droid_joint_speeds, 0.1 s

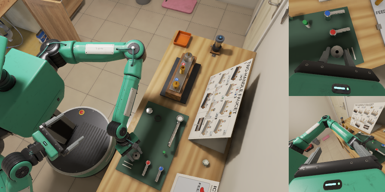R joints 61 39 -24 142 -92 70 34, 389 -55 1180, 27 90 -35, 91 -36 -23, 110. L joints 92 23 -107 107 -122 60 70, 602 -8 844, 45 -22 -87, -44 -90 1, 46. Torso joints 561. Base. Camera 798 -145 1937, -24 38 -90, 91 40 -7

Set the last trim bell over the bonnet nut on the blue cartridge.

[0.00, 0.00, 0.00, 0.00, 0.00, 0.00, 0.00, 0.00, 0.06, 0.03, 0.04, 0.04, 0.08, 0.04, -0.04, 0.67, 0.001, 0.000, 0.000, 0.00]
